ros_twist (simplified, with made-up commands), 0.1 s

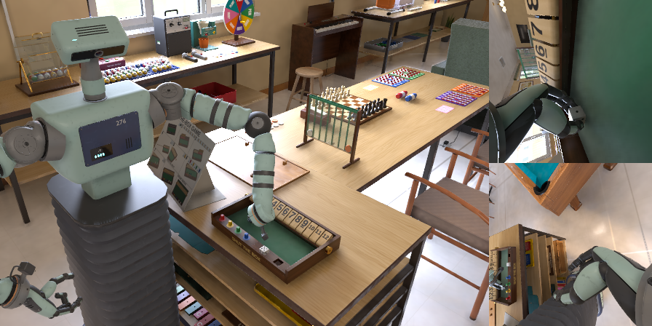R 420 -294 261, -33 91 -27, 53 -6 -85, 28, tips 13 11 104, 13 67 105, 5 37 62. L 287 398 30, -70 -8 -71, 11 -99 0, 20, tips 13 -24 104, 20 -55 105, 6 -56 104. Base. Camera 1163 -469 973, -63 59 -50, 68 73 1

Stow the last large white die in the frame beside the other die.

right_twist: {linear: {x: 0.000, y: 0.000, z: 0.000}, angular: {x: 0.00, y: 0.00, z: 0.00}}
right_gripper: {position: 0.029}
right_thumb: {thumb_x: 0.000, thumb_y: 0.000, thumb_z: 0.000}
right_index: {index_x: 0.000, index_y: 0.000, index_z: 0.000}
right_middle: {middle_x: 0.000, middle_y: 0.000, middle_z: 0.000}
left_twist: {linear: {x: 0.005, y: -0.003, z: 0.020}, angular: {x: 0.09, y: -0.20, z: 0.04}}
left_gripper: {position: 0.004}
left_thumb: {thumb_x: 0.000, thumb_y: 0.000, thumb_z: 0.000}
left_index: {index_x: 0.000, index_y: 0.000, index_z: 0.000}
left_middle: {middle_x: 0.000, middle_y: 0.000, middle_z: 0.000}
cmd_vel: {linear: {x: 0.000, y: 0.000}, angular: {z: 0.00}}
